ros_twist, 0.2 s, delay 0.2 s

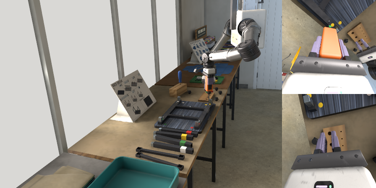R 315 136 96, 22 58 -79, 94 -34 1, 16. L 327 332 212, 0 0 -100, 22 -98 0, 42. Base. Camera 565 2135 754, 13 -94 -32, -99 -11 -8

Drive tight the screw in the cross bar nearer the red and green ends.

right_twist: {linear: {x: 0.000, y: 0.000, z: 0.000}, angular: {x: 0.00, y: 0.00, z: 0.00}}
right_gripper: {position: 0.016}
left_twist: {linear: {x: 0.118, y: 0.102, z: 0.035}, angular: {x: 0.01, y: 0.00, z: 0.29}}
left_gripper: {position: 0.032}
cmd_vel: {linear: {x: 0.000, y: 0.000}, angular: {z: 0.00}}
